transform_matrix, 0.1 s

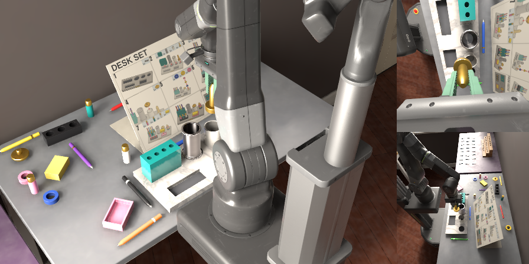R 363 -161 1044, 0 1 -100, 100 -1 0, 22. Base. Camera -517 577 1926, 59 -45 -67, -62 -78 -2
matrix: 0.015 1.000 -0.005 0.363 1.000 -0.015 0.010 -0.161 0.010 -0.005 -1.000 1.044; gripper: 0.022
base: 0.000 0.000 0.000

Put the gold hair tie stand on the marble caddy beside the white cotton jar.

matrix: 0.006 1.000 -0.003 0.379 1.000 -0.006 -0.002 -0.216 -0.002 -0.003 -1.000 1.024; gripper: 0.000
